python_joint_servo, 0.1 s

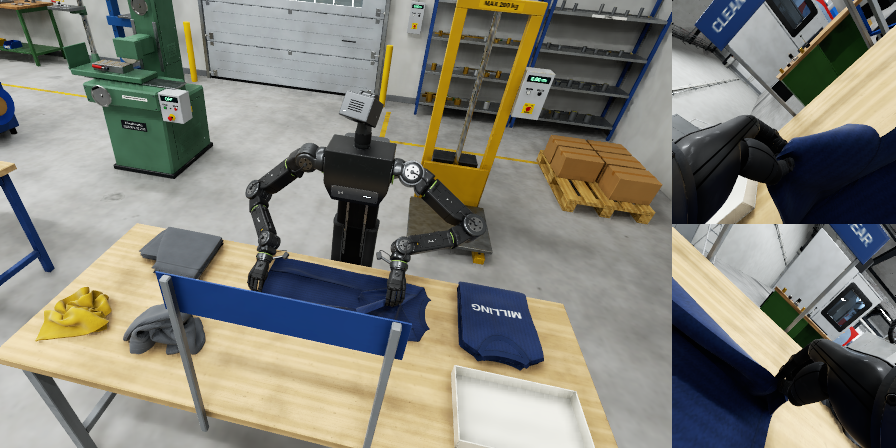R joints -6 49 -23 114 -3 -41 55, 478 -282 61, 34 0 -94, 94 1 34, 0, tips 12 43 101, 17 50 106, 3 47 105, -11 42 102, -24 44 92. L joints 36 61 -64 129 5 -67 76, 483 209 156, 30 0 -95, -95 -1 -30, 0, tips 14 -39 102, 18 -51 105, 3 -50 104, -10 -47 102, -23 -49 92. Torso joints 817. Base. Camera 1448 153 1155, -80 -13 -58, -21 97 7
right.servo_j([-0.108, 0.861, -0.406, 1.984, -0.055, -0.708, 0.963])
right.gripper.move(0.000)
right.move_thumb(0.012, 0.043, 0.101)
right.move_index(0.017, 0.050, 0.106)
right.move_middle(0.003, 0.047, 0.105)
right.move_ring(-0.011, 0.042, 0.102)
right.move_little(-0.024, 0.044, 0.092)
left.servo_j([0.627, 1.066, -1.115, 2.248, 0.081, -1.166, 1.330])
left.gripper.move(0.000)
left.move_thumb(0.014, -0.039, 0.102)
left.move_index(0.018, -0.051, 0.105)
left.move_middle(0.003, -0.050, 0.104)
left.move_ring(-0.010, -0.047, 0.102)
left.move_little(-0.023, -0.049, 0.092)
torso.move(0.817)
base.move(0.000, 0.000, 0.000)

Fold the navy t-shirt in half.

right.servo_j([-0.138, 0.856, -0.389, 1.994, -0.086, -0.695, 0.977])
right.move_thumb(0.016, 0.060, 0.091)
right.move_index(0.016, 0.032, 0.098)
right.move_middle(0.004, 0.039, 0.101)
right.move_little(-0.023, 0.044, 0.092)
left.servo_j([0.602, 1.081, -1.118, 2.274, 0.041, -1.170, 1.354])
left.move_thumb(0.015, -0.047, 0.098)
left.move_index(0.017, -0.042, 0.102)
left.move_middle(0.003, -0.048, 0.103)
left.move_little(-0.023, -0.048, 0.092)
